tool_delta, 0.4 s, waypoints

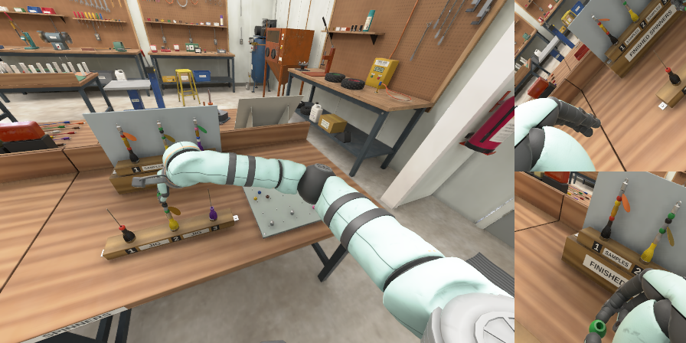R -252 372 325, -37 91 -20, -47 0 88, 4, tips 14 26 91, 15 50 91, 5 36 57. L -457 232 -2, 0 100 0, 34 0 -94, 81, tips 13 10 103, 18 -89 104, 3 -90 105. Base. Head -20 32. Camera 550, 3 63 77, 100 -5 0

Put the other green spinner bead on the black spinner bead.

R493499515500500500496t500503499i500497499m500500500 L500500500 B500500500
